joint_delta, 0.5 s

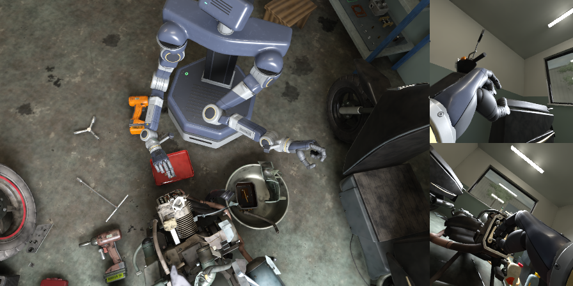R joints 70 15 -80 74 -43 42 57, 549 -86 308, 67 59 -45, 34 30 89, 3, tips 14 40 123, 24 56 125, 5 59 125, -10 43 56, -22 42 51. L joints -40 52 83 113 -35 15 14, 453 483 677, 66 75 4, 40 -32 -86, 12, tips 18 -28 106, 17 -66 108, 6 -43 74, -10 -40 66, -22 -39 60. Torso joints 22. Base. Camera 881 62 1641, -38 1 -92, -24 97 11

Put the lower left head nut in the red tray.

R485577395476428479603497t502508497i499495498m500495497r499500500l500500501 L500500500500500500500501t500500500i500500500m500499499r500500500l500500500 B500500500
